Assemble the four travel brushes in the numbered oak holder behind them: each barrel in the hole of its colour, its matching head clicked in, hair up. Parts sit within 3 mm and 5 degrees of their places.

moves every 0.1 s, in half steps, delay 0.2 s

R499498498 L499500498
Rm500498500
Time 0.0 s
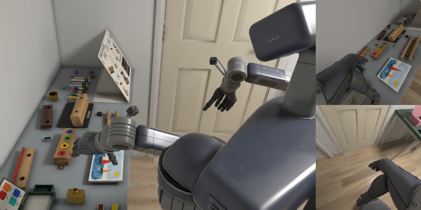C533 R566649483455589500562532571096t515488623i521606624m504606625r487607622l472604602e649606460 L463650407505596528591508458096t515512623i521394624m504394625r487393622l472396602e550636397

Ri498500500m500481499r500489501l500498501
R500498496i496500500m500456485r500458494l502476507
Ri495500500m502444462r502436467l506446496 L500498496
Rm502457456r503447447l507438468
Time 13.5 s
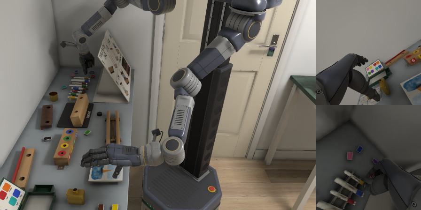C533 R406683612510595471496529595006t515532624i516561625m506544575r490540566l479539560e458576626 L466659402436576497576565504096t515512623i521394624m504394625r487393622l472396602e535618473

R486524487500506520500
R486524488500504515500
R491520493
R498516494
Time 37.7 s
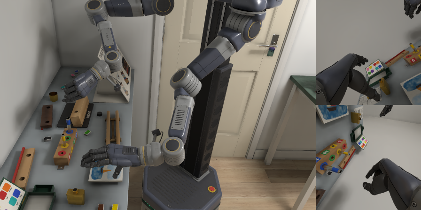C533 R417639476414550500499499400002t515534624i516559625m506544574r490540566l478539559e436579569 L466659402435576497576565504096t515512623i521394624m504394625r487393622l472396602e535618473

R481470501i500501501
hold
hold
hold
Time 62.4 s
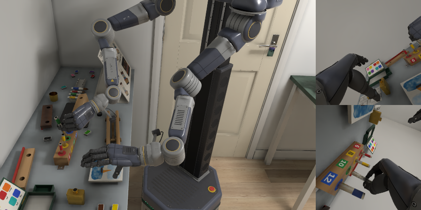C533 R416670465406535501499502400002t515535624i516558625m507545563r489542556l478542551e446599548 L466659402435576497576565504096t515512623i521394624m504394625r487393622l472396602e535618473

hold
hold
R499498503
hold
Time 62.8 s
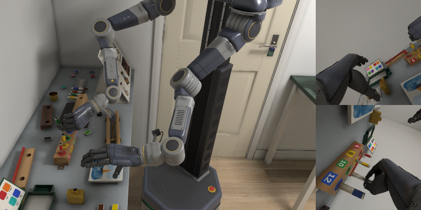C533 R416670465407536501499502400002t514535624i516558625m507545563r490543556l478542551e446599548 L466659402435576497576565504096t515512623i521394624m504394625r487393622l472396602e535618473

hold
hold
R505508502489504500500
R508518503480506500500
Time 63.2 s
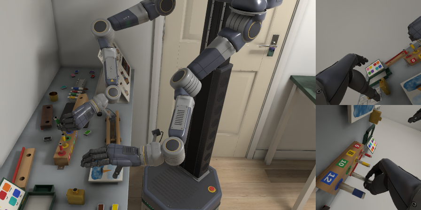C533 R416670465407536501499502400002t513535624i516558625m507545563r490543556l478542551e446599548 L466659402435576497576565504096t515512623i521394624m504394625r487393622l472396602e535618473

R508524503485504500500
R505520502t503511497
hold
R503502501
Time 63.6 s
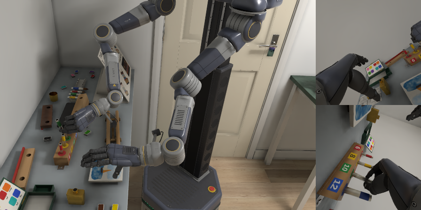C533 R417674465407536500496492400002t514535624i516558625m507545563r490543556l478542551e449604548 L466659402435576497576565504096t515512623i521394624m504394625r487393622l472396602e535618473

R501500502
hold
hold
hold
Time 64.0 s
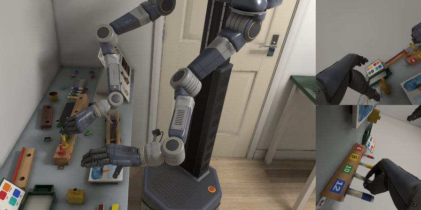C533 R417675465407536500496492400002t514535624i516558625m507545563r490543556l478542551e450605548 L466659402435576497576565504096t515512623i521394624m504394625r487393622l472396602e535618473

hold
R503500501
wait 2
R510500502500500496500
R518502501501500491500
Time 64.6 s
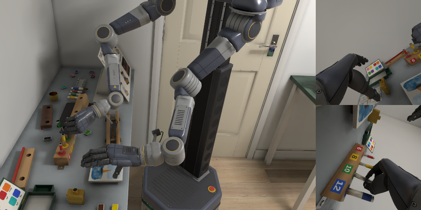C533 R417675465407536500496492400002t514535624i516558625m507545563r490543556l478542551e450605548 L466659402435576497576565504096t515512623i521394624m504394625r487393622l472396602e535618473

R518508501500500489500
R512512502500500489500
R507514501499500487500
R504516500500500489500
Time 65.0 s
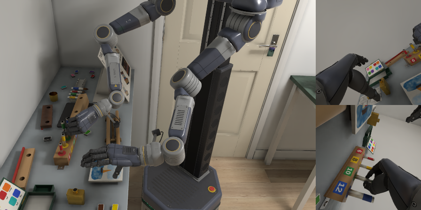C533 R420677465409542500496492400002t514535624i516558625m507545563r490543556l478542551e449605549 L466659402435576497576565504096t515512623i521394624m504394625r487393622l472396602e535618473

R503516501501500491500
R503514501501500491500t501509497i501493498
R501508502t500503499i500498499
Rt500499500i500501500
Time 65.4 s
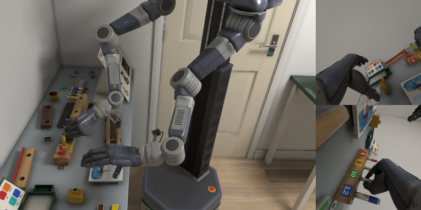C533 R420680465412548501495493400002t515535624i516558625m507545563r490543556l478542551e450606550 L466659402435576497576565504096t515512623i521394624m504394625r487393622l472396602e535618473

Rt501497500i500502500
Rt501496500i500503500
hold
Rm500500502r500499501l500499501
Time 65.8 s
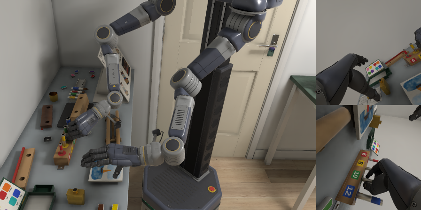C533 R420681465414550501495493400005t514533624i516560625m507545563r490543556l478542551e450606550 L466659402435576497576565504096t515512623i521394624m504394625r487393622l472396602e535618473

Rt500499500i499502500m500498506r500500503l500500503
R505496502m500499504r500499504l500499503
R518484501m500499507r500498507l501498506
R531470502e493486499 L502494504498500501500
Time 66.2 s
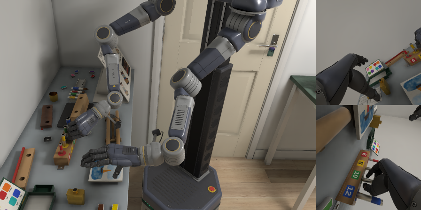C533 R420681465414550501495493400008t514531624i515563625m507544566r490542558l478541553e450606550 L466659402435576497576565504096t515512623i521394624m504394625r487393622l472396602e535618473

R543450504m499501504r500499504l500500503e487478501 L504478514491500504500
R548432506t501499501m499500502r500500502l500500502e484474504 L506460526482502508500
R535416511m500500502r500500502e477464512 L508448536469502515500
R513404516m500500502e470452521 L507442538459502522500
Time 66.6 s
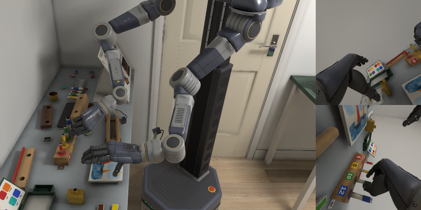C533 R429671466414550500495493400009t514530624i515564625m506544571r490540564l478540558e447602551 L466655404433574492574567499096t515512623i521394624m504394625r487393622l472396602e534619478

R494402526m500500502l501500501e467446535 L508444540455502523500
R481406536e469444545 L508446540454504524500
R470412543e470438554 L508448540454504524500
R466418547e474434561 L508448540457502520500
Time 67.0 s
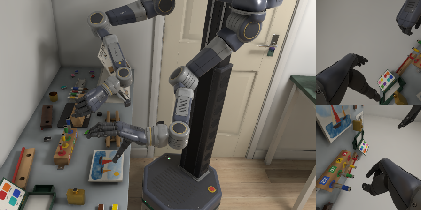C533 R430653470414550500495493400009t515529625i515564625m506544574r490540566l478539559e442593556 L467643411423558474564574478096t515512623i521394624m504394625r487393622l472396602e534623488

R466422549e481436562 L507454538466502517500
R469426545 L505462533479502511500
R474440537 L505478517490500506500
R481456527
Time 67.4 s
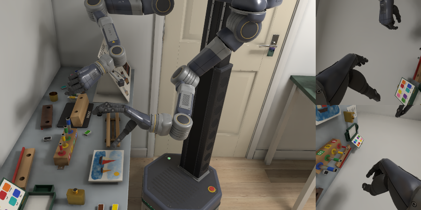C533 R421633481414550500495493400009t515529625i515564625m506544574r490540566l479539559e436576573 L468631420415536461552572454096t515512623i521394624m504394625r487393622l472396602e538627499

R490474513 L502498499
hold
hold
hold
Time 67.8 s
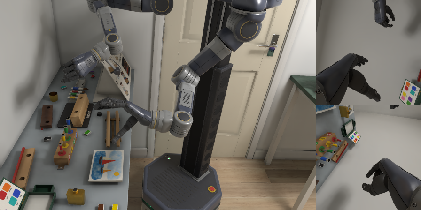C533 R418627485414550500495493400009t515529625i515564625m506544574r490540566l479539559e436571578 L468630420415535460551572453096t515512623i521394624m504394625r487393622l472396602e538627499

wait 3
R504498500
L503500501
hold
hold
L503498501
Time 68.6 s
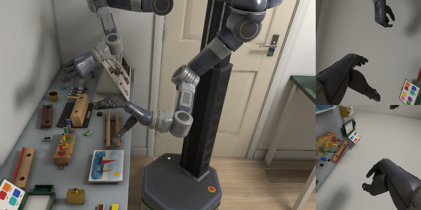C533 R418627485414550501495493400009t515529625i515564625m506544574r490540566l479539559e436572578 L468630420415535460551572453096t515512623i521394624m504394625r487393622l472396602e538627499

B501502498
B504509491
B508518481
L505500496 B512528471
B516536463
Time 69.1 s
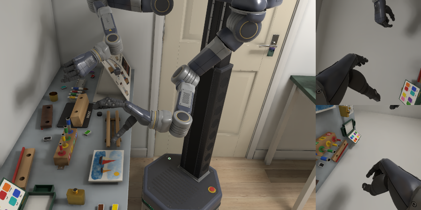C533 R418627486414550502493492401009t515529625i515564625m506544574r490540566l479539559e438572577 L466629420414535462551572452096t515512623i521394624m504394625r487393622l472396602e538627496

B519543455
B523549448
R501498502 B525554443
B527557439
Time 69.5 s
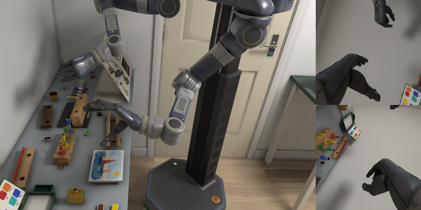C533 R418627486414550511483493402009t515529625i515564625m506544574r490540566l479539559e446572575 L459630415411535471545572447096t515512623i521394624m504394625r487393622l472396602e538627485

B528559437
B529560436
B528559437
B527556439
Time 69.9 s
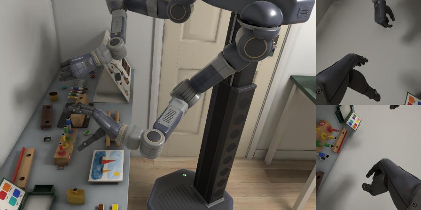C533 R417627487418550527465493407009t515529625i515564625m506544574r490540566l479539559e461571570 L444630411407535488535572440096t515512623i521394624m504394625r487393622l472396602e535627465

B525552444
B522548449
B519542456
B515534464
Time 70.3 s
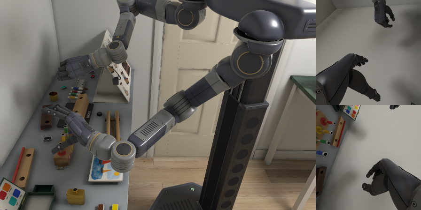C533 R416627488425550543447493416009t515529625i515564625m506544574r490540566l479539559e478571560 L427630408406535507521572434096t515512623i521394624m504394625r487393622l472396602e526627441

B511525473
B507517482
B503508492
hold
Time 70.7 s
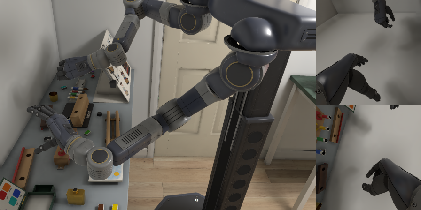C533 R415627489430550550439493421009t515529625i515564625m506544574r490540566l479539559e483571556 L419630408408535516515572432096t515512623i521394624m504394625r487393622l472396602e522627433

hold
R503502503 L503500503 B500500500
R501512497e499514498 L502512499e497512497
R500528496e499530498 L500530496e497528497
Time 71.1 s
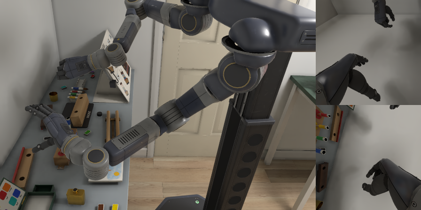C533 R416627490430550551438493422009t515529625i515564625m506544574r490540566l479539559e484572555 L418630409408535517514572432096t515512623i521394624m504394625r487393622l472396602e521627432

R500540496e499542498 L500542496e497538497
R502550499e499548498 L502550499e498540496
R503544501e499544498 L504544500e499540498
R504538500e499540498 L504538500e497540499
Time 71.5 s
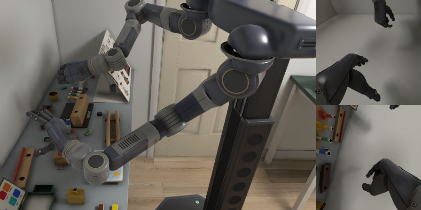C533 R415633490430550551438493422009t515529625i515564625m506544574r490540566l479539559e484577555 L418636408408535517514572432096t515512623i521394624m504394625r487393622l472396602e521632431

R504536498e499540498 L502536499e497540499
R502538499e499540498 L502538499e497538499
R502536499e499538498 L502536499e497536499
R502530499e500534500 L502530499e496536500
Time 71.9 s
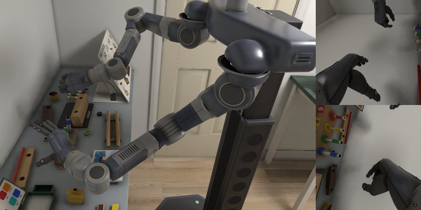C533 R415644490430550551438493422009t515529625i515564625m506544574r490540566l479539559e484589555 L418647408408535517514572432096t515512623i521394624m504394625r487393622l472396602e521644431

R502516499e500522500 L502516499e494528502
hold
R504496498
L504498498
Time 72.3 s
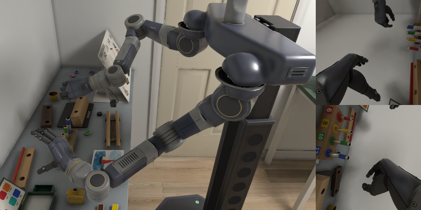C533 R415649490430550551438493422009t515529625i515564625m506544574r490540566l479539559e484594555 L418652408408535517514572432096t515512623i521394624m504394625r487393622l472396602e521649432

hold
hold
Rt500498500i500503501m500500502
Rt499489502i500514503m499501514
Rt499474502i502526502m498515536
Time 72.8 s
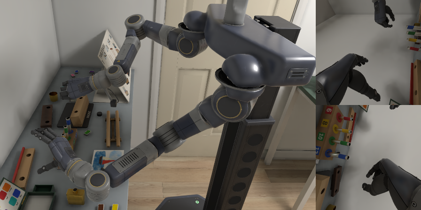C533 R415649490430550551438493422009t515529625i515564625m506544574r490540566l479539559e484594555 L418652409408535517514572432096t515512623i521394624m504394625r487393622l472396602e521649432

Rt500465499i505532499m499545547
Rt501469496i505528496m499559536
Ri507518497m502545516
Rm502526502
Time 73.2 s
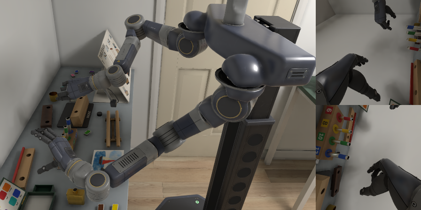C533 R415649490430550551438493422051t514507627i517588628m505557609r490540566l479539559e484594555 L418652408408535517514572432096t515512623i521394624m504394625r487393622l472396602e521649432

hold
hold
hold
hold
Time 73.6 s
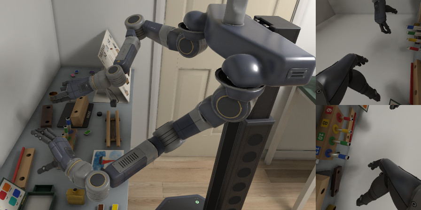C533 R415649490430550551438493422096t515488623i523605625m506605626r490540566l479539559e484594555 L418652408408535517514572432096t515512623i521394624m504394625r487393622l472396602e521649432

R485482500t500512502i500493501m500493500
R465466504498502501500t500517502i500488501m500488500
R447458518487514501500m500488500
R436458533475526502500t500511500m500488500e501496502
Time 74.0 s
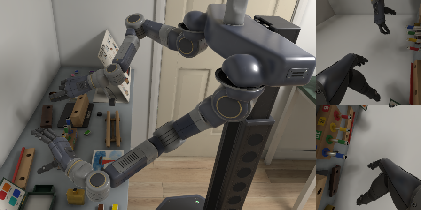C533 R413646490430550551437493422093t515493624i524600626m506603625r490540566l479539559e484593555 L418652409408535517514572432096t515512623i521394624m504394625r487393622l472396602e521649432

R440470547467532505500t500509500i500494499m500488500e504512505
R450484556466536506500t500511500i500491500m500488500e503524503
R463498557465538504500t500511500i500490500m500488500
R473504555464540507500t500509500i500490500m500488500
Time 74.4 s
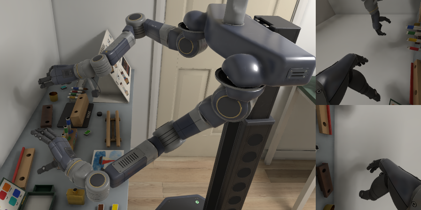C533 R399640501442561554422475443061t515511625i523588626m506585625r490540566l479539559e484593556 L418652408408535517514572432096t515512623i521394624m504394625r487393622l472396602e521650432

R479510554464540507500t500508500i500489500m500488500
R485514552466538508500t500509500i500488500m500488500
R488516548466540508500t500510500i500487500m500488500e504536494
R492520547466540508500t500510500i500488500m500494500e502534490
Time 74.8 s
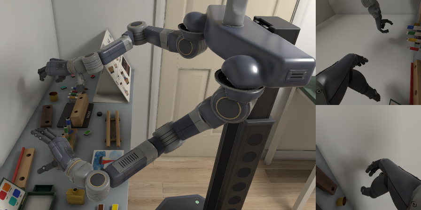C533 R394643513455573551411460478036t515522625i524574626m506571626r490540566l479539559e486603557 L418652409408535517514572432096t515512623i521394624m504394625r487393622l472396602e521650432

R494522544467540509500t500505499i500493499m500495499e502536488
R497522545469542509500e501536487
R499522544469542509500t500501500i500498500e500534485
R499526544470542511500i500499500e500532485
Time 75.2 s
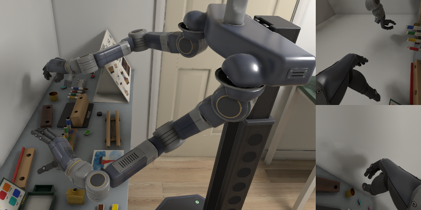C533 R392647522464582544412454513018t515530625i523563625m506563625r490540566l479539559e487609556 L418652409408535517514572432096t515512623i521394624m504394625r487393622l472396602e521649432

R503528542472542510500e497530482
R504528542473544509500e499530481
R506530541473544509500e499526481
R511534541474544511500e496524480
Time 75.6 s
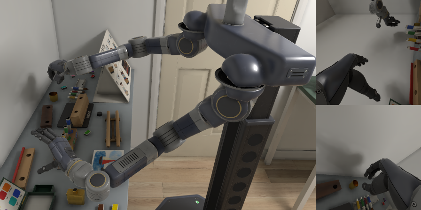C533 R392655533471590534428457555016t516531625i523562625m506562625r490540566l479539559e488618552 L418652409408535517514572432096t515512623i521394624m504394625r487393622l472396602e521649432

R513536540476546510500
R514540539478548509500
R522546541480548510500
R528552540480548510500
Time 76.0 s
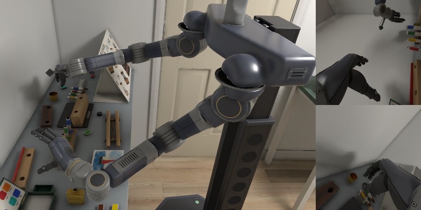C533 R395664542475593525456466583016t516531625i523562625m506562625r490540566l479539559e487623548 L418652409408535517514572432096t515512623i521394624m504394625r487393622l472396602e521649432

R533556538482546510500
R537560532487540505500e505520485
R537552521493526503500e508516492
R531538513497514503500
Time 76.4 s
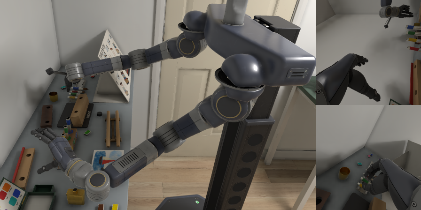C533 R401675549476595521487475596016t516531625i523562625m506562625r490540566l479539559e488628545 L418652409408535517514572432096t515512623i521394624m504394625r487393622l472396602e521649432

R519520505498506501500
hold
hold
hold
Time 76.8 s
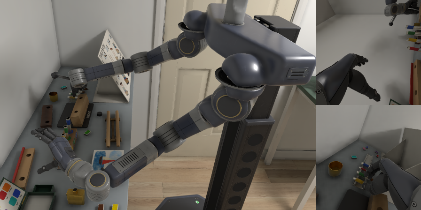C533 R406683552477595521497478597016t516531625i523562625m506562625r490540566l479539559e491632544 L418652409408535517514572432096t515512623i521394624m504394625r487393622l472396602e521649432

R502498499
R502500499
R496510502
R491522504
R489526505
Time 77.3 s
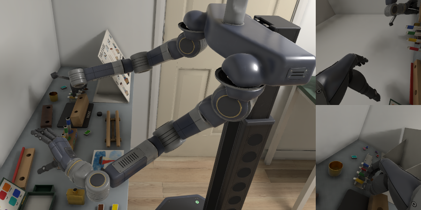C533 R405684552477595521496478597016t516531625i523562625m506562625r490540566l479539559e491632543 L418652409408535517514572432096t515512623i521394624m504394625r487393622l472396602e521649432

R493524505501498502500
R497518503
R501510502
R502504499
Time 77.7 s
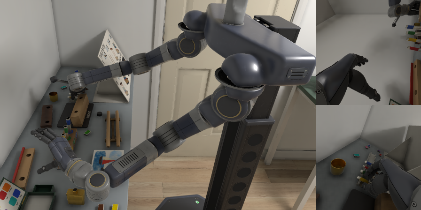C533 R403689554477595521496477597016t516531625i523562625m506562625r490540566l479539559e490632541 L418652409408535517514572432096t515512623i521394624m504394625r487393622l472396602e521649432

Rm500501501
hold
Rt499506499i500497500m500498501
Rt499507499i500496500m500496500
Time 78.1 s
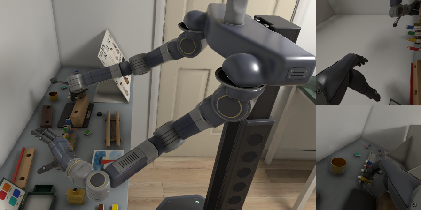C533 R403690554477595521496477597016t516531625i523562625m506562625r490540566l479539559e490633541 L418652408408535517514572432096t515512623i521394624m504394625r487393622l472396602e521649432

Ri500496500m500495500
Rt500504500i500495500m500495500
Rt501502499i500499499m500499499
R502498499t501507498i499498499m500498498r500500498l500500499
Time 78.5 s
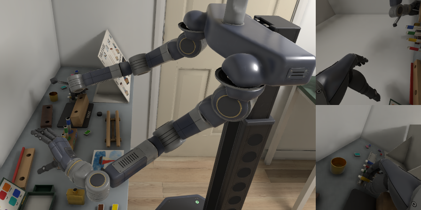C533 R403690554477595521496477597008t515535625i524559626m506559626r490540566l479539559e490633541 L418652409408535517514572432096t515512623i521394624m504394625r487393622l472396602e521649432

Rt501511496i499496498m500496497r500500497l500500497
Rl501500497
Rm499495498r500500497
Rt501510497r500500497l501501498
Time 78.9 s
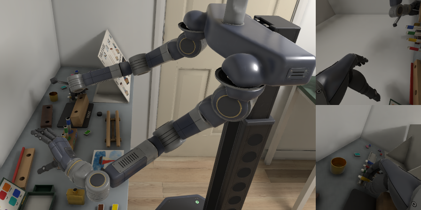C533 R403690554477595521496477597007t515537624i524559625m507559625r490540563l479539557e490633541 L418652409408535517514572432096t515512623i521394624m504394625r487393622l472396602e521649432

Rl501500498
Rr500500497l500500498
Rl500500498
R499494498
R488480492r500501497l500501498
R473462481504496498500
